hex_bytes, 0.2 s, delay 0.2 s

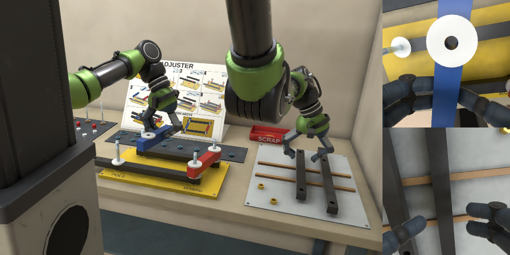R 341 436 841, -9 100 3, -95 -9 29, 43, tips 0 -31 130, 12 30 130, -12 29 130. L -84 381 868, -7 100 5, 84 9 -53, 20, tips 0 18 128, 12 -18 130, -12 -18 130. Base. Camera 496, 1 38 93, 100 -2 0

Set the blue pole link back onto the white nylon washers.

800800800800800800A7E800800800800800800800800800800800800800800800F6A800800800800800800800800800800800800
